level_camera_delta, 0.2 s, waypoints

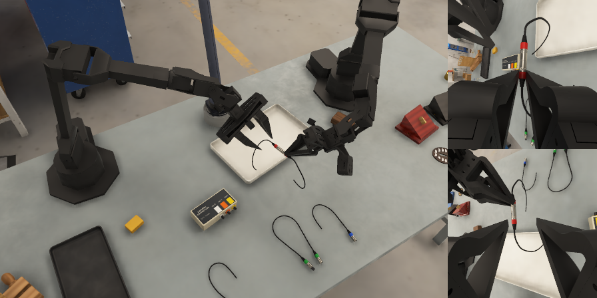R 103 754 643, 64 75 -19, -69 44 -57, 38. L 174 784 622, -78 62 -5, 55 72 42, 8. Camera 938, 0 77 63, 100 0 0

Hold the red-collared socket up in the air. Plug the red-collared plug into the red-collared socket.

R435466495500500502500 L491494570536466492492
